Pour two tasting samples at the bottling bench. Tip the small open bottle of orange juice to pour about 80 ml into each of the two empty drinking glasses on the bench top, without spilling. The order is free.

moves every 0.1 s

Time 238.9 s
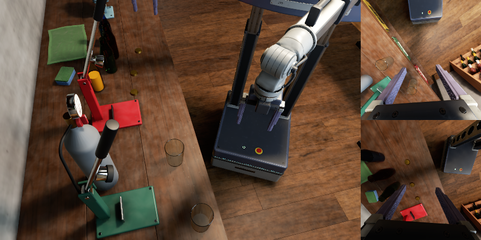C555 R465663510500600500596500471080e490600510 L555663362500600500596500471080e572600381

R501499500 L501499500
R500499498500501501500 L502499498
R498499496499503502500 L504499497499499501500
R494498491498506503500 L506499495498499502500
R489498487496510505500 L506499494498499502500
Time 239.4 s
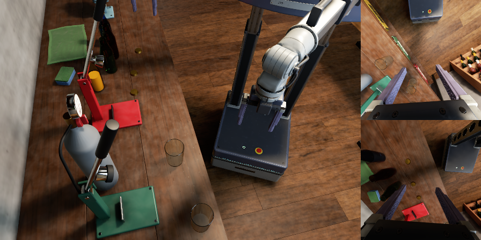C555 R464663509499600499595501469080e490600510 L556663362500600499596500472080e573600381

R484498482495514507500 L508499492497498502500
R481497478495516509500 L510499489497497503500
R480496476494518509500 L513499487496497504500
R479495475494518510500 L515498485495497504500
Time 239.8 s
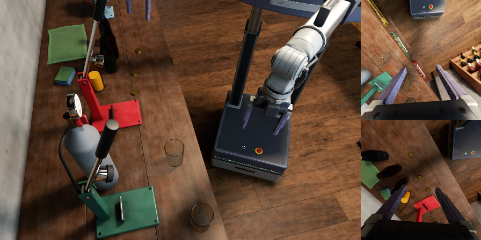C555 R456663501487599494586508449080e490600506 L559663358496600495597503475080e578600380

R479494476494519510500 L516497484494497505500
R478493476494518510500 L518497483493496505500
R479492477493519510500 L520496482493496505500
R479491476493518510500 L520496482493496505500
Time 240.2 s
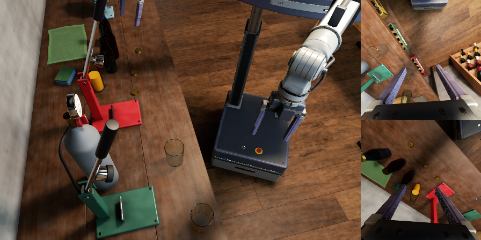C555 R448661492473596491569513429080e490600501 L565662351490599486597507479080e587600380

R479490476493519510500 L521495482493495505500
R478490477494518510500 L521494482493495505500
R478489478494519509500 L522494483492495505500
R479489477494518510500 L522493483492496505500
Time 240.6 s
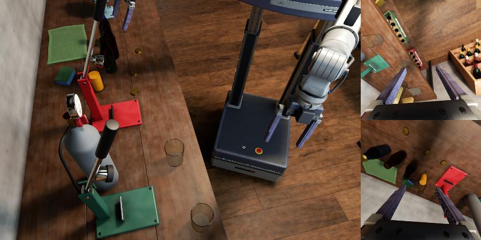C555 R439657484459591492548514414080e489600493 L573660345485596477598512484080e597600380

R479488477493519510500 L523493484492496505500
R479488478494518510500 L523493484492496505500
R479487478494519510500 L521493485493496505500
R479487478494519510500 L519493487494496504500
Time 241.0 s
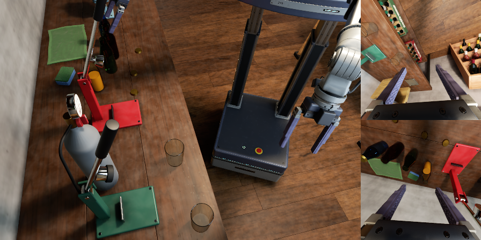C555 R431654475446584497524512404080e488601484 L581658339480592466598517487080e606601381

R479486478493519510500 L518493489494496503500
R479486478493518509500 L517493490494497503500
R481486480494517509500 L514493492495497502500
R484488483495515508500 L511494494496498502500
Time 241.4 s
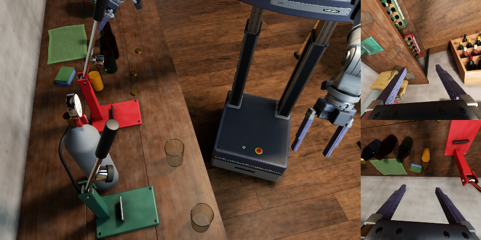C555 R423649467437577504499505400080e486600474 L587656335478588459598520490080e613600382

R488490486496512506500 L509496495
R491492491497509505500 L508496496498499501500
R495495495498505503500 L505497497
hold
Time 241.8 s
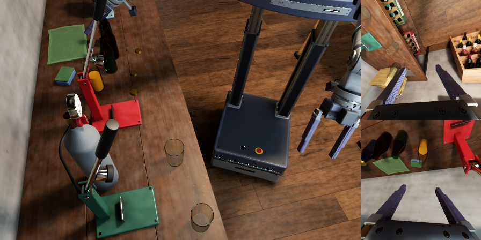C555 R419646463432573509486500401080e484600467 L589655333477587456597521491080e615600383

L502499500
R501499500
hold
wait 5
R501501500e501503500 L501502500e501503501
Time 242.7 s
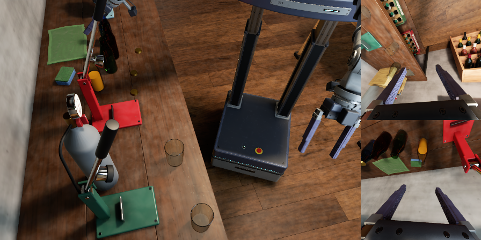C555 R418646463432573509486500401080e484600467 L590655333477587456597521491080e615600383

R501505500e501507500 L501506500e501507501
R501511500e501512500 L501511500e501512501
R501516500e500517500 L501516500e501517501
R501520500e500521500 L501520500e501521501
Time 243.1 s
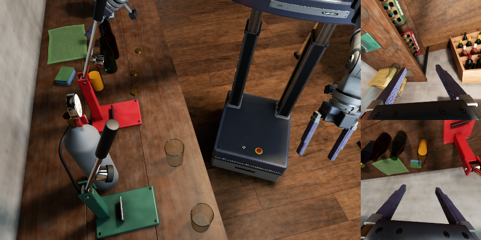C555 R418649463432573509486500401080e484604467 L590658333477587456597521491080e615604383

R501525500e499523500 L501525500e500523499
R501529500e497525500 L501529500e499525497
R501530500e497526500 L501530500e499526497
R501529500e498526500 L501530500499500501500e499526498
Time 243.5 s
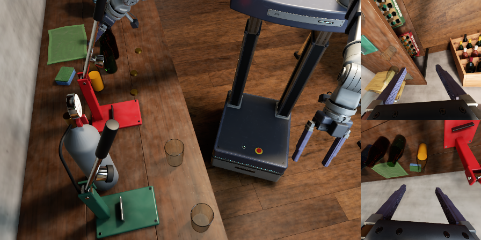C555 R418660463433574509486500401080e483613467 L590668333478587457598520492080e615613382

R501529500e499526500 L501529500e500526499
R501527500e499525500 L501528500e500525500
R501528500e499525500 L501529500e499525499
R501528500e499526500 L501530500e499526499
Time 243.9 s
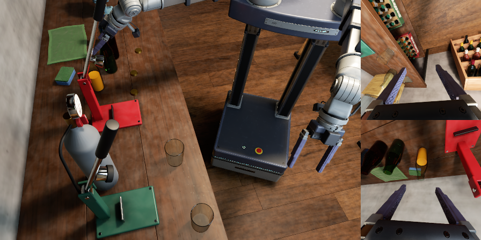C555 R418669463433574509486500401080e483623467 L590677333478587457597521492080e615623382

R501528500e499526500 L501530500e499526499
R501528500e499525500 L501529500e499525499
R501528500e499526500 L501529500e499526500
R501528500e499525500 L501529500e499525499
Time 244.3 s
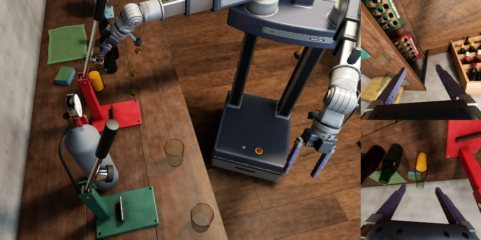C555 R419680463434574509486500401080e483633467 L590688333478588457597521492080e615633382

R501528500e499526500 L501530500e499526499
R501528500e499525500 L501529500e499525499
R501527500e499525500 L500529500e499525500
R501527500e500525500 L500528500e499525500
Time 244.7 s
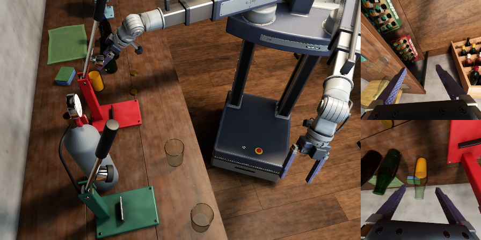C555 R419689463434574509486500401080e483644467 L590697333478588457597521492080e615644382

R501527500e499525500 L501529500e499525499
R500528500e499526500 L501530500e499526499
R500528500e499525500 L501529500e499525499
R501527500e499525500 L501528500e499525500
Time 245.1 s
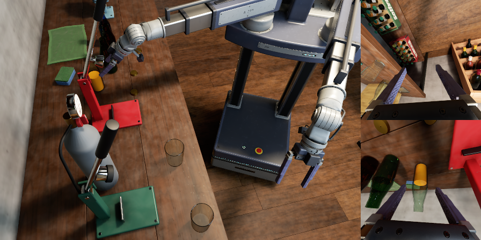C555 R418700463434574509486500401080e483653467 L590708333478588457598521492080e615653382

R501528500e500525500 L501529500e499525500
R501528500e500526500 L501529500e499526499
R501527500e499525499 L501529500e499525499
R501524500e501525500 L501526500e500525501
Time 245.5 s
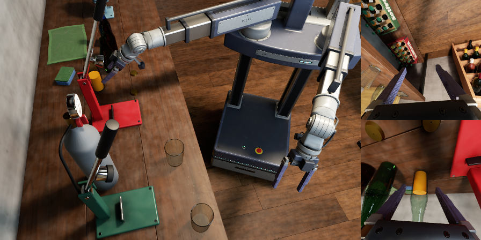C555 R418710463434574509486500401080e483663467 L590718333478587457597521492080e615663382

R501521500e503525499 L501522500e501525503
R501515500e502519499 L500516500e501519503
R501509500e501511499 L500510500e500511501
hold
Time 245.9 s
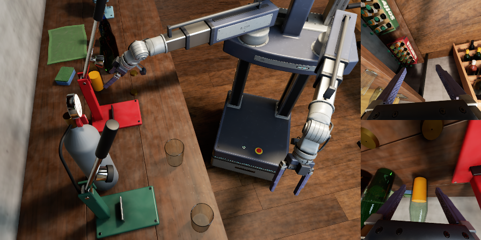C555 R419717463432573509486500401080e484671467 L590725333477587456597521491080e616671383

L501500500
R500498500
hold
hold
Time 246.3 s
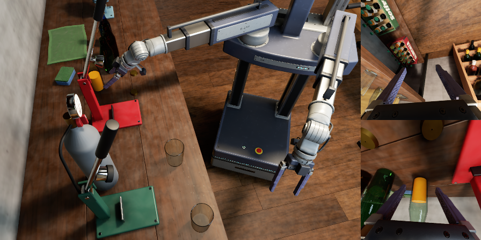C555 R418717463432573509486500401080e484671467 L590726333477587456597521491080e616671383

hold
R497499500
R492499500
R484499501
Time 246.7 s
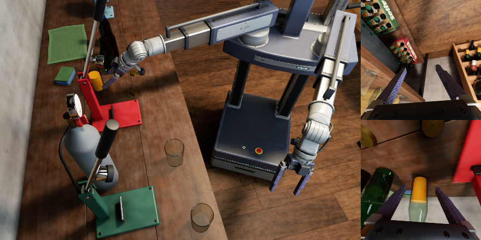C555 R417717463432573509486500401080e483671467 L590726333477587456597521491080e616671383

R477499502
R471498504
R469498504
R472499504
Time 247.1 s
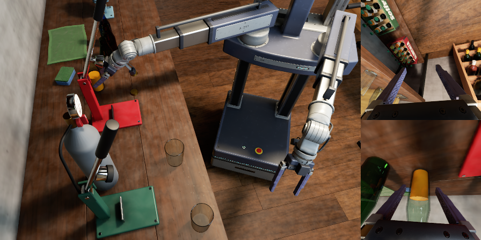C555 R406717464432573509486500401080e473671468 L590726333477587456597521491080e616671383

R478499503500500500469
R485498502
R491498501
hold
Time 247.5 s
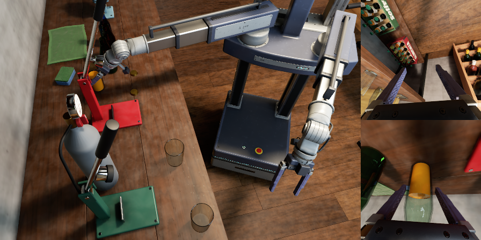C555 R400717465432573509486500401074e466671468 L590726333477587456597521491080e616671383

R499498500
hold
hold
hold
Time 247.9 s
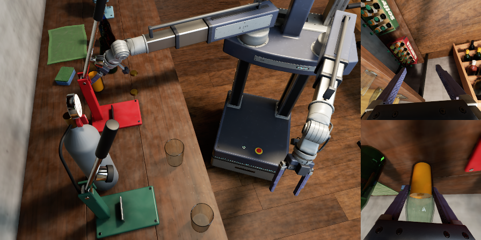C555 R400717465432573509486500401060e466671468 L590726333477587456597521491080e616671383

hold
hold
hold
hold
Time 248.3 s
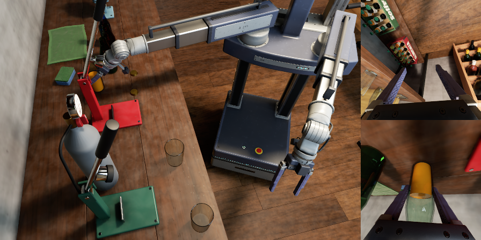C555 R400717465432573509486500401060e466671468 L590726333477587456597521491080e616671383

hold
R503495499501500502500
R505492497503499504500
R510488494505497506500
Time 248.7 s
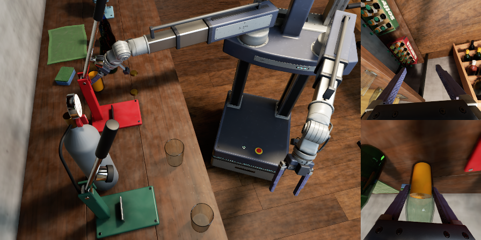C555 R400716465430571510487502401060e467671467 L590726333477587456597521491080e616671383

R513486491508495507500
R518484488511493507500
R522483485515491506500
R526485482517490505500
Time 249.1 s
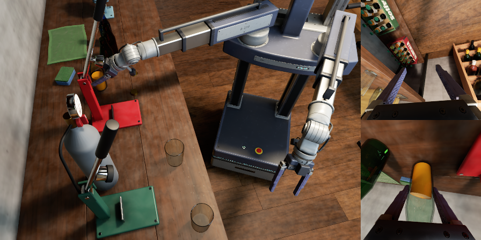C555 R406712461424564513494514401060e476671463 L590726333477587456597521491080e616671383

R528486480518489504500
R530488478518489502500
R531490477518489501500
R533493476519489499500
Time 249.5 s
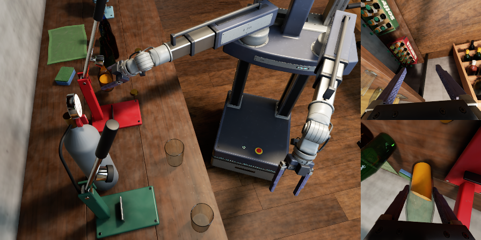C555 R416708453420558516507537407060e488671455 L590726333477587456597521491080e616671383

R534494476519489498500
R535496475519490497500
R536497474518490496500
R536498472518490496500
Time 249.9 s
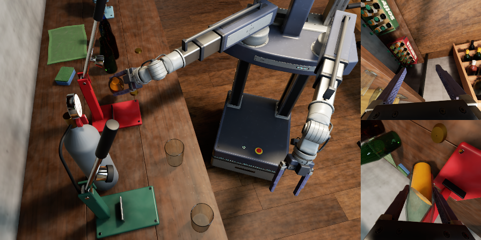C555 R431707442419556520523560423060e499671446 L590726333477587456597521491080e616671383

R536499471518489495500
R536499470517489495500
R537500470517489494500
R537501469517489494500
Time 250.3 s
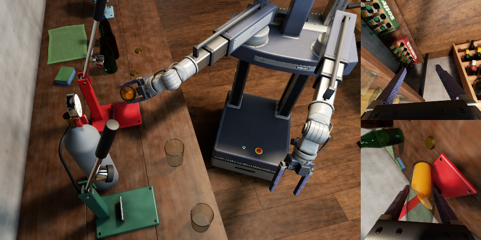C555 R442707432420556521535572440060e510671436 L590726333477587456597521491080e616671383

R537501468517489493500
R537502466517489493500
R537502466516489493500
R536503466516490492500
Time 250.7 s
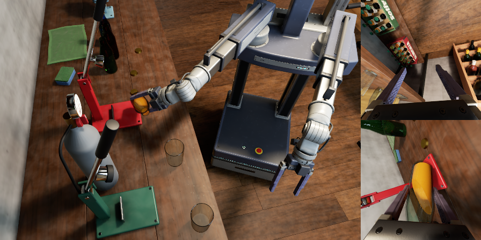C555 R458708417422559523550580466060e520671425 L590726333477587456597521491080e616671383

R536503467516490492500
R535503467516490492500
R535503468516490492500
R532502470515491492500
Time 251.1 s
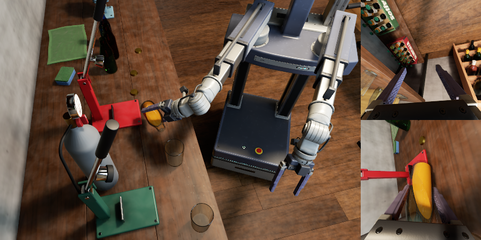C555 R471710405426562526562578490060e529671412 L590726333477587456597521491080e616671383

R528502474513492493500
R520501481509494495500
R514500487506496497500
R507499494503498498500
